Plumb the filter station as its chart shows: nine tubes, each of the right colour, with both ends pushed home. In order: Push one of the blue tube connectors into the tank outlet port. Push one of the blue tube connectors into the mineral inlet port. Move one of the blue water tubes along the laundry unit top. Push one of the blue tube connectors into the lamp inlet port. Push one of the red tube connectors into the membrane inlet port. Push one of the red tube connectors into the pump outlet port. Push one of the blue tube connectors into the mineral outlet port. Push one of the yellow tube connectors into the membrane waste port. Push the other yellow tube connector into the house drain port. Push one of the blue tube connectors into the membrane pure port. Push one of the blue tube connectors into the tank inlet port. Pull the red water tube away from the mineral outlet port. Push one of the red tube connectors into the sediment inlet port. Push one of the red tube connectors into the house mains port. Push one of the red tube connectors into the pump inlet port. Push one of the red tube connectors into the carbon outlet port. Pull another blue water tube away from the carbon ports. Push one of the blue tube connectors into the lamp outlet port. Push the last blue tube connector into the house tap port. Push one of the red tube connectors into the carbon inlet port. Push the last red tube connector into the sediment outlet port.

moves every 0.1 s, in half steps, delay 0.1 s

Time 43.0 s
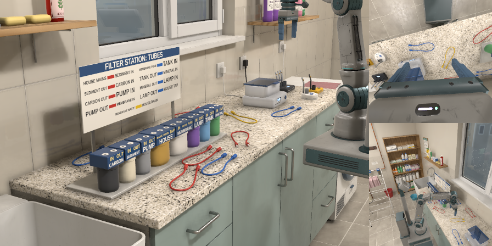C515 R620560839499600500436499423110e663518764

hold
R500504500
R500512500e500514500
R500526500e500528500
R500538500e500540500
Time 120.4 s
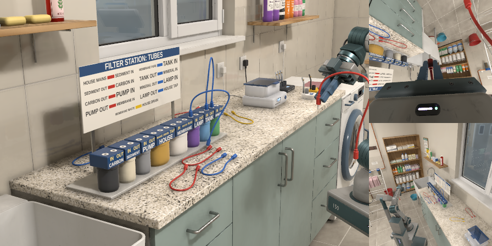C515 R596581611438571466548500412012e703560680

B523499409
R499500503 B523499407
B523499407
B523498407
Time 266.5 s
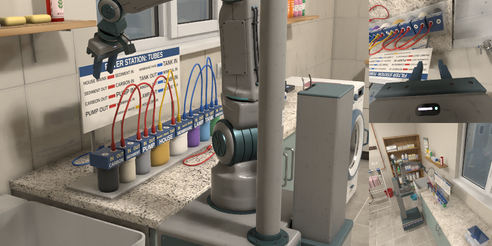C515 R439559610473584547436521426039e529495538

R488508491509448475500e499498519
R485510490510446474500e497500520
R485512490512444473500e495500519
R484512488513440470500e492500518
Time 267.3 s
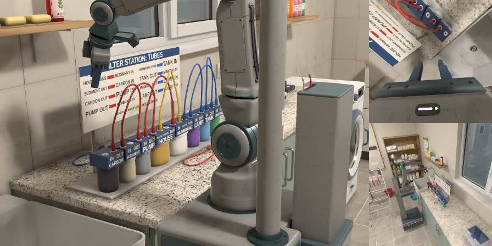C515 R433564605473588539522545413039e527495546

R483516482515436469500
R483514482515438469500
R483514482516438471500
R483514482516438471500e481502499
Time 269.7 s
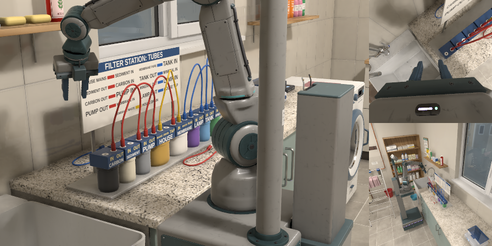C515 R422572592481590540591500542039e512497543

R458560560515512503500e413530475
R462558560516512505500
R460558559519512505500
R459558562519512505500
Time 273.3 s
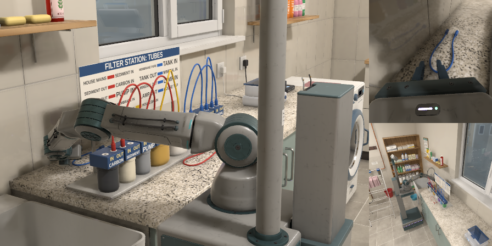C515 R394648685500549587600500500030e440583569

R501518502
hold
hold
R500500500
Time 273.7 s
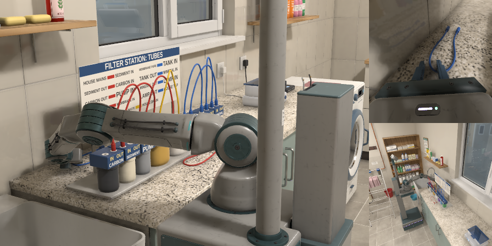C515 R394652686500549587600500500030e441586571

R500500500500500500469
hold
hold
hold
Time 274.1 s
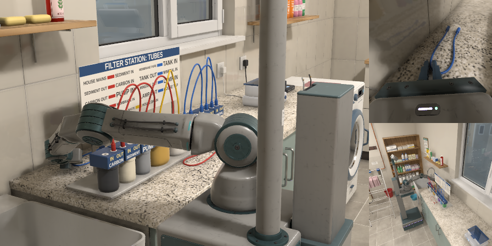C515 R394652686500549587600500500005e441586571

hold
hold
R499474494
R496448484
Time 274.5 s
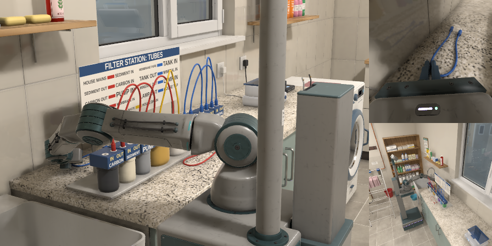C515 R394652686500549587600500500005e441586571

R484438454498500501500
R476452424494502501500e494448444
R470466405486502499500
R468474398478500498500
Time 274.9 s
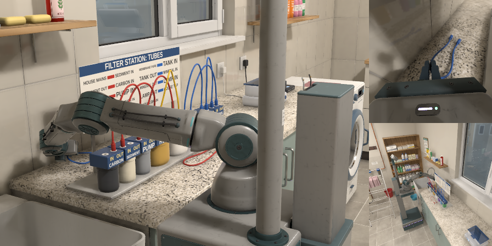C515 R392642679500550587600500500005e440576563

R468478398470500500500
R470478398466502501500
R475472395463502500500
R482464398465500499500
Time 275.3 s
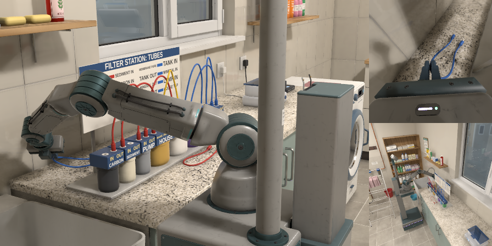C515 R384636655500566575600500500005e442561557

R492452404466500501500
R499442409469500501500e535428489
R511430418477502499500
R519422427483502498500
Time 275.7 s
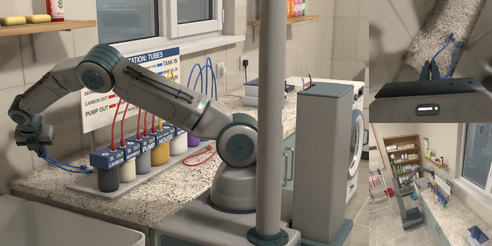C515 R382627634499582558600501500005e449545555

R528416439487500498500
R534412447488500500500
R540412448491502500500
R544416448493502499500
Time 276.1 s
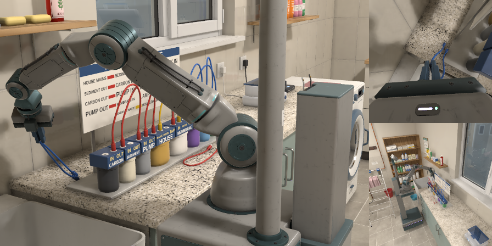C515 R386612622500587550600500500005e459530550

R550422447
R557428445502500499500
R564436442506500499500e572442453
R568444437511500499500
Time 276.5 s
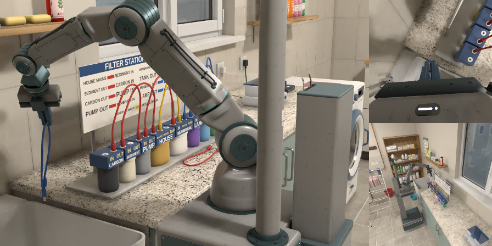C515 R397593609500588547600500500005e473516544

R572456437516502500500
R577466436518502499500
R579474436520500498500
R578478434520500498500
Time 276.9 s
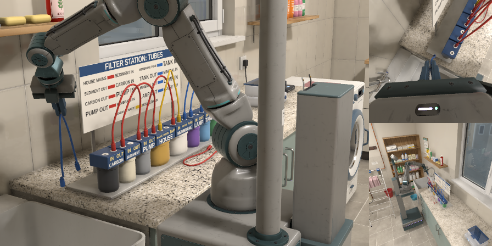C515 R413584595500583555600500500005e490505535

R579482433516502500500
R578486434512502500500
R569490443507500501500
R556492453
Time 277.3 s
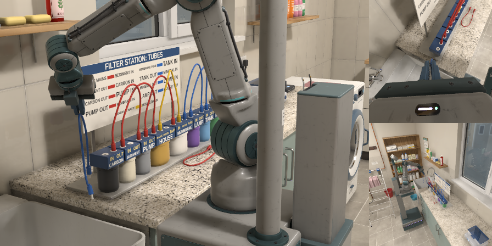C515 R429580581500577564600500500005e508498535

R543494462
R532496471
R518498483
hold
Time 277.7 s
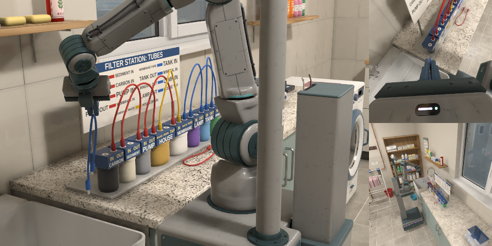C515 R439579572500576565600500500005e518496539

hold
hold
hold
hold
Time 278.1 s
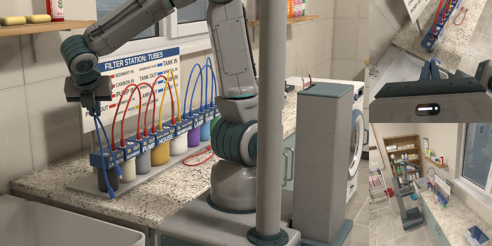C515 R440579572500576565600500500005e519496540

hold
hold
hold
hold
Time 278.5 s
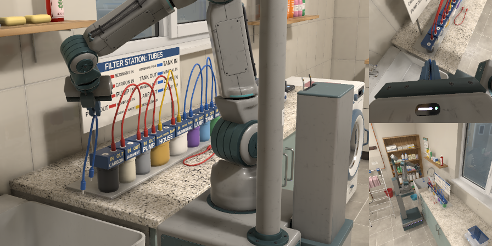C515 R440579572500576565600500500005e519496540

hold
hold
hold
hold
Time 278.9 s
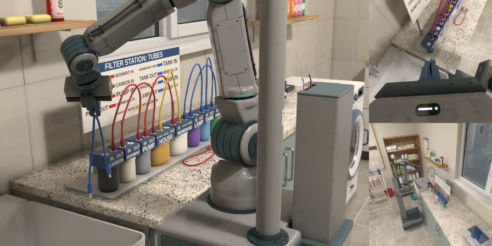C515 R440579572500576565600500500005e519496540

B499500501
B492500506
B481500515
B467499527
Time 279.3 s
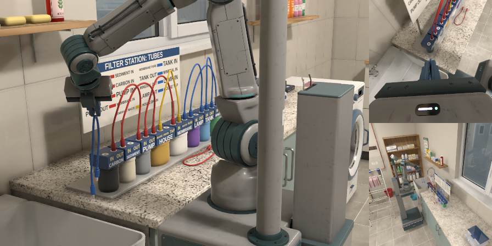C515 R440579571500576565600500500005e519496539

B455498537
R503498496 B446498543
B440498546
B436497550
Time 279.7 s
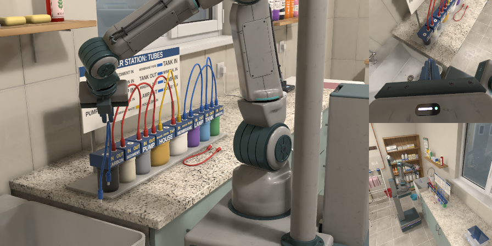C515 R453579552493576565599500510005e534496528

B435497552
B437497549
B443498543
B451498538
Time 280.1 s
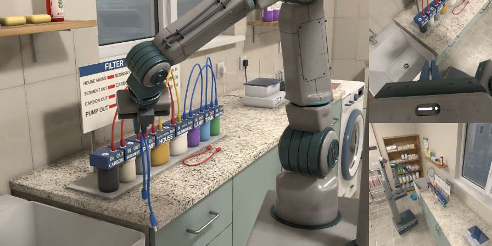C515 R476579526484576563597500525005e560496514

B461499529
B473499520
B487500509
R496502505 B495500498
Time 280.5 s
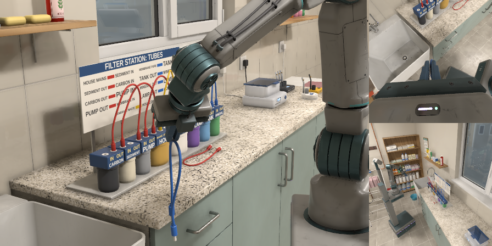C515 R493579511478576562594500534005e577496508

B495500484
B489500470
B482500457
R503498501 B477501445
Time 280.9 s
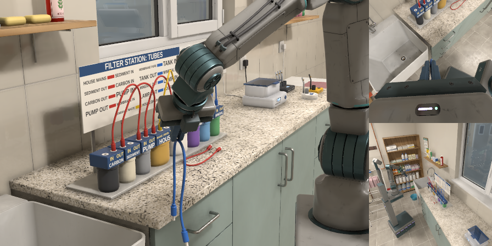C515 R495579515480576562595500530005e580496508

R501498502 B473501435
R501500502500502500500 B470502427
R501500502 B467502423
B467502420
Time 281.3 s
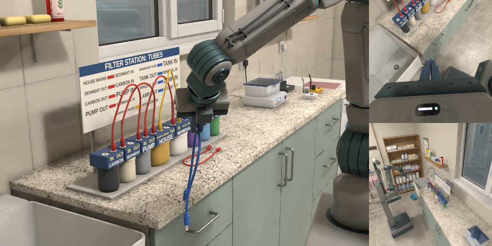C515 R508579531492576565599500513005e590496509

B467502422
B469502423
B471502429
B474502438
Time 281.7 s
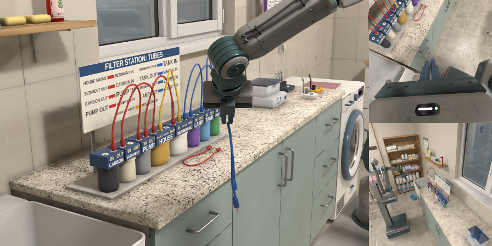C515 R525579546505576565600500492005e602496508

B478501449
R499500498 B484501462
B490501476
R497500499 B496500489
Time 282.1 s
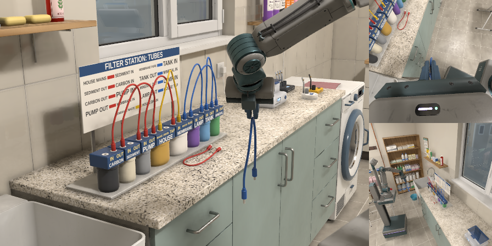C515 R543579557517576563597500474005e610496506

B507500494
R499500498500498500500 B523500489
B539500479
R496502509 B549499471
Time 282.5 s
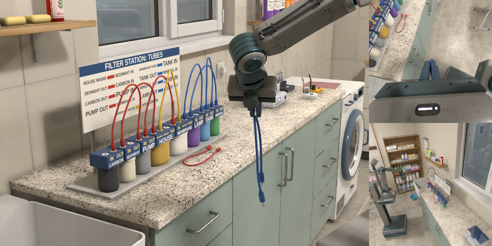C515 R543579561518575563596500472005e609496509

B553499469
B548499472
B537500479
B520500488
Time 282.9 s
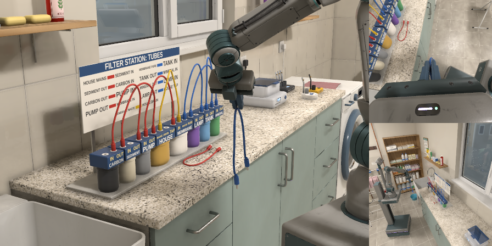C515 R535579585523576561593500464005e597496527

R503498494
B500500501
B501500501
B503500499
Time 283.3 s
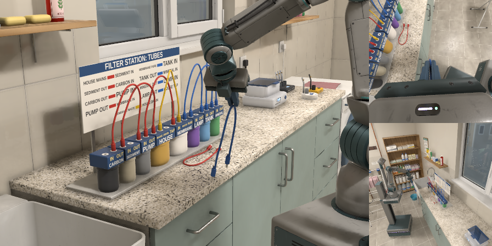C515 R534579591525576560592500462005e594496532

B504500498
B505500497
B506500496
B508500495
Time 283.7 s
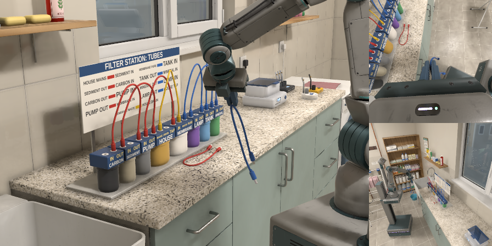C515 R533579592525576560592500462005e593496533

B508500495
B509500495
B509500494
B510500494
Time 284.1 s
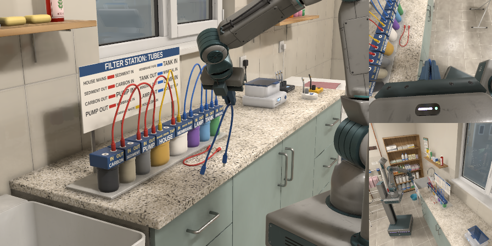C515 R532579596526576560592500461005e591496536

B510500494
B511500494
B511500494
B511500493
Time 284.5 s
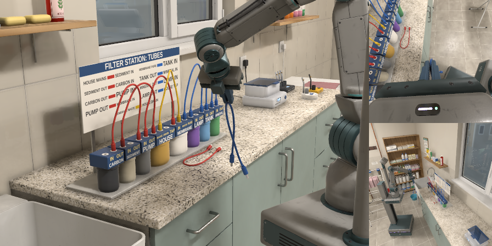C515 R530579601527576560591500459005e589496540

B511500493
B511500494
B511500494
B510500494
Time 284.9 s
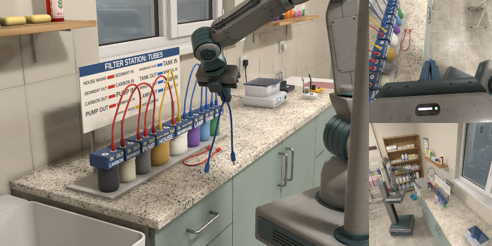C515 R529579607528576559590500457005e587496544

B510500494
B510500495
B509500495
B508500495
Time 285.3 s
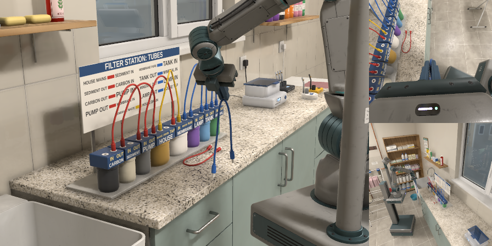C515 R528579612529576559590500456005e584496548

B508500495
B507500496
B506500497
B505500498
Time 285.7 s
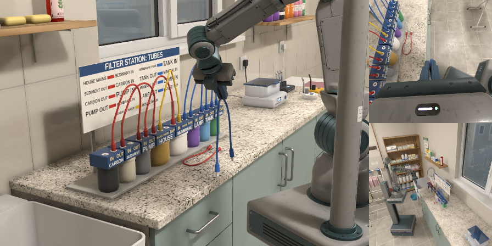C515 R528579616530576558589500454005e583496551

B504500498
B503500498
hold
B501500500
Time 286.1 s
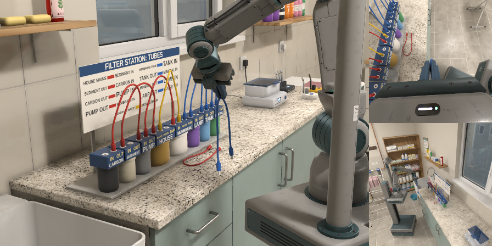C515 R527579618530576558589500454005e582496553

hold
hold
B501500500
hold
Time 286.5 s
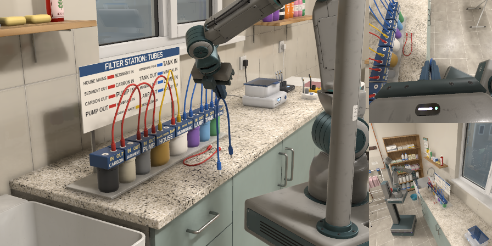C515 R527579618530576558589500454005e582496553

B502500499
B502500499
B503500498
B503500498
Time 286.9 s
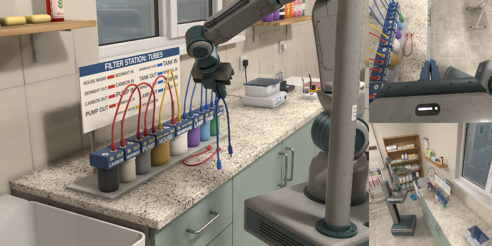C515 R527579618530576558589500454005e582496554

B503500498
B503500498
B504500498
B504500497
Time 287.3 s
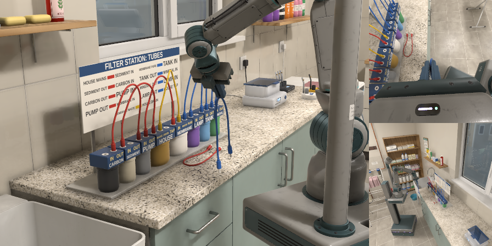C515 R527579620531576558588500453005e581496555

B504500497
B504500497
B505500497
B505500497
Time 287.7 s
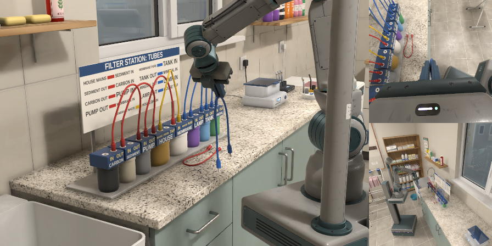C515 R526579622531576558588500453005e580496557

B505500497
B505500497
B505500497
B505500497
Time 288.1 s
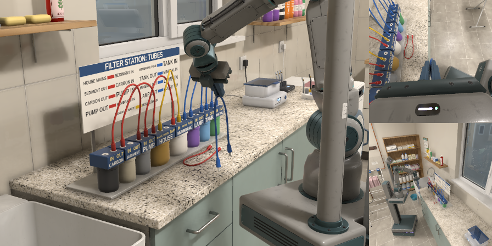C515 R526579625531576557588500452005e579496559

B506500497
B506500497
B506500497
B505500497
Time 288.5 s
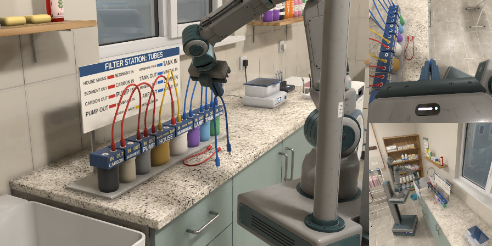C515 R525579627532576557587500451005e578496561

B505500497
B506500496
B506500496
B506500497
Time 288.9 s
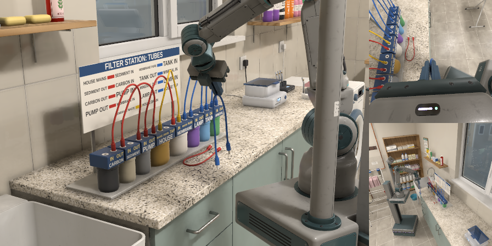C515 R525579629532576557587500450005e577496563

B505500497
B505500497
B505500497
B505500498
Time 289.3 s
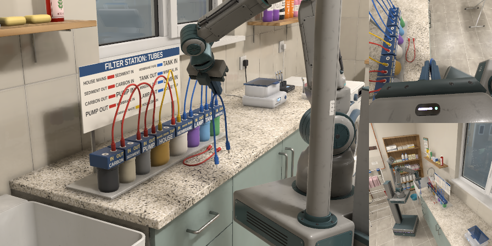C515 R525579633533576556586500449005e576496565

B504500498
B504500498
B504500497
B504500497
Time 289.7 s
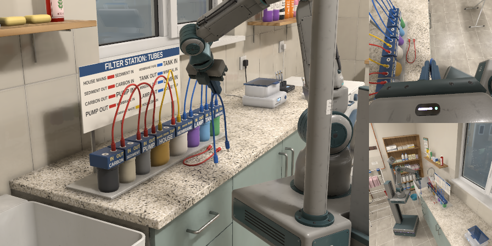C515 R525579635533576556586500449005e576496567

B504500498
B503500499
B503500499
B503500499
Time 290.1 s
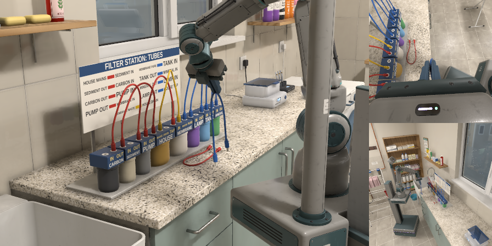C515 R524579637534576556586500448005e575496569

B502500499
B501500499
B501500499
hold
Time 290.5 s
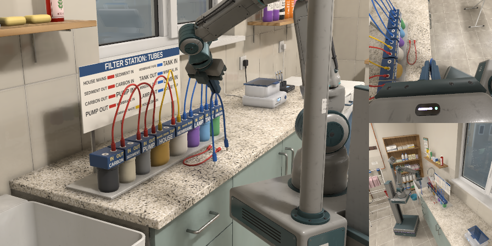C515 R524579638534576556585500448005e575496569

B501500500
hold
B505500497
B512500493
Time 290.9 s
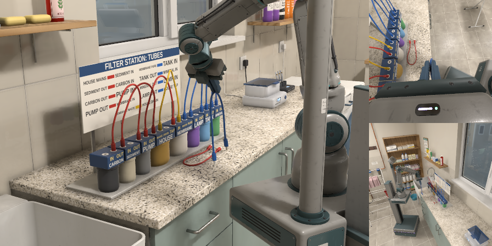C515 R524579638534576556585500448005e574496570

B515500491
hold
hold
hold
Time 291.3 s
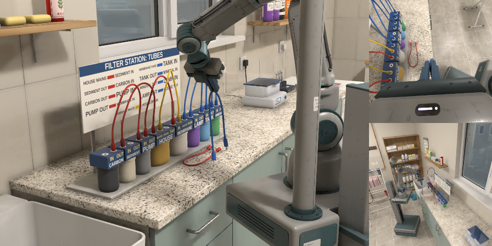C515 R523579644535576555584500446005e573496574

hold
hold
hold
hold
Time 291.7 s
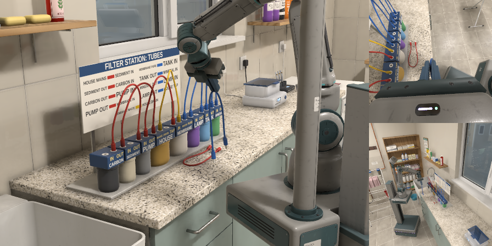C515 R524579643535576555584500446005e573496574

hold
hold
hold
hold
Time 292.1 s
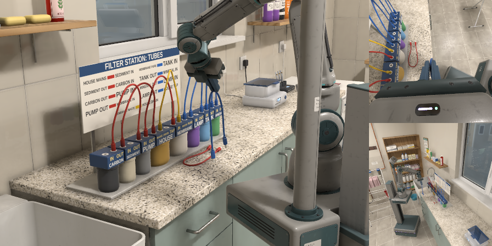C515 R524579643535576555584500446005e573496574

hold
hold
hold
hold
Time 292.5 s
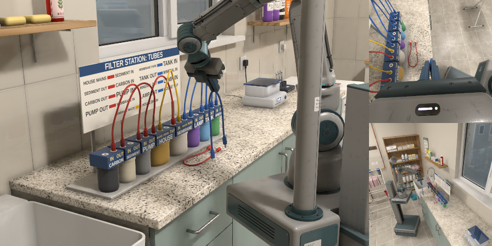C515 R524579643535576555584500446005e573496574

hold
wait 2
Re504506500
R500498500
Re510516501
